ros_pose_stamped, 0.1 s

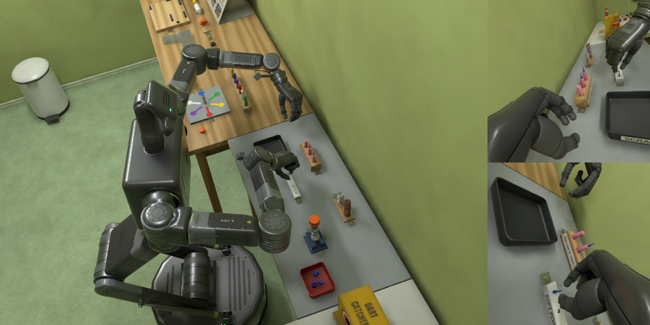R 425 109 48, 26 -10 -96, 58 81 7, 5, tips 15 32 124, 16 61 126, 7 43 74, -10 41 66, -22 39 60. L 452 368 78, -11 -41 -91, -72 66 -22, 20, tips 15 -30 124, 24 -65 126, 6 -64 125, -10 -40 66, -21 -39 60. Base. Camera 416 -1013 1466, -8 64 -76, 99 -3 -14
right_pose: {position: {x: 0.4247, y: 0.1092, z: 0.0484}, orientation: {x: 0.304, y: 0.942, z: -0.009, w: 0.142}}
right_gripper: {position: 0.0048}
right_thumb: {thumb_x: 0.0147, thumb_y: 0.0324, thumb_z: 0.1240}
right_index: {index_x: 0.0157, index_y: 0.0611, index_z: 0.1257}
right_middle: {middle_x: 0.0066, middle_y: 0.0432, middle_z: 0.0737}
right_ring: {ring_x: -0.0098, ring_y: 0.0406, ring_z: 0.0657}
right_little: {little_x: -0.0216, little_y: 0.0395, little_z: 0.0597}
left_pose: {position: {x: 0.4519, y: 0.3675, z: 0.0776}, orientation: {x: 0.371, y: -0.903, z: 0.173, w: 0.130}}
left_gripper: {position: 0.0197}
left_thumb: {thumb_x: 0.0147, thumb_y: -0.0297, thumb_z: 0.1239}
left_index: {index_x: 0.0236, index_y: -0.0647, index_z: 0.1256}
left_middle: {middle_x: 0.0059, middle_y: -0.0643, middle_z: 0.1252}
left_ring: {ring_x: -0.0097, ring_y: -0.0403, ring_z: 0.0661}
left_little: {little_x: -0.0210, little_y: -0.0387, little_z: 0.0599}
base: {forward: 0.0000, left: 0.0000, turn_left: 0.000}

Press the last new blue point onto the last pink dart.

right_pose: {position: {x: 0.4245, y: 0.1097, z: 0.0462}, orientation: {x: 0.304, y: 0.942, z: -0.009, w: 0.142}}
right_thumb: {thumb_x: 0.0150, thumb_y: 0.0319, thumb_z: 0.1245}
right_index: {index_x: 0.0161, index_y: 0.0608, index_z: 0.1257}
right_middle: {middle_x: 0.0066, middle_y: 0.0430, middle_z: 0.0737}
right_ring: {ring_x: -0.0099, ring_y: 0.0407, ring_z: 0.0652}
right_little: {little_x: -0.0210, little_y: 0.0392, little_z: 0.0590}
left_gripper: {position: 0.0202}
left_thumb: {thumb_x: 0.0143, thumb_y: -0.0295, thumb_z: 0.1240}
left_middle: {middle_x: 0.0059, middle_y: -0.0642, middle_z: 0.1252}
left_ring: {ring_x: -0.0097, ring_y: -0.0404, ring_z: 0.0661}
left_little: {little_x: -0.0207, little_y: -0.0387, little_z: 0.0599}
base: {forward: -0.0001, left: 0.0000, turn_left: 0.000}
